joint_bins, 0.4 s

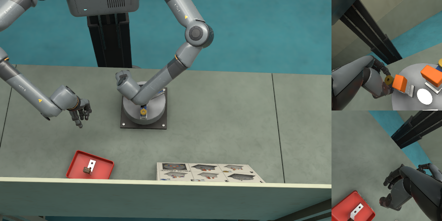R joints 75 65 -93 95 -74 59 48, 508 -150 207, 52 8 -85, -83 27 -48, 33, tips 16 22 123, 26 72 125, 6 72 124, -13 41 66. L joints 74 43 -103 92 -61 70 59, 343 57 150, 0 1 -100, 99 16 0, 13, tips 17 -26 124, 25 -67 125, 6 -44 75, -13 -40 66. Torso joints 882. Camera 1108 42 1641, -38 10 -92, 15 99 5

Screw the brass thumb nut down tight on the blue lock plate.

128 128 128 128 128 128 128 88 128 128 128 128 128 128 128 128 128 128 128 128 131 121 127 124 124 138 115 0 129 120 126 127 137 125 128 128 126 128 129 126 128
